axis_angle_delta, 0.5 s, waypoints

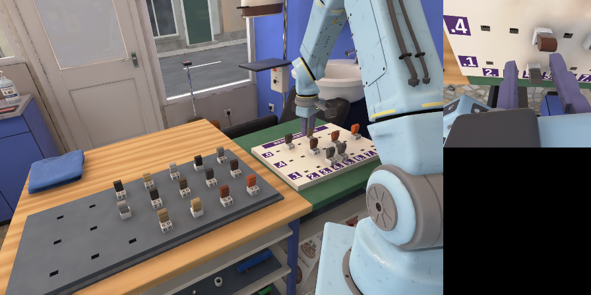R 277 -420 119, 0 0 -100, -40 -91 1, 34. Base. Camera 178 362 495, 41 -78 -48, -91 -41 -10

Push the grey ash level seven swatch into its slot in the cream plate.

position: 10.2 10.8 0.4; rotation: 0.01 0.00 1.00 48.3
base: 0.0 0.0 0.0
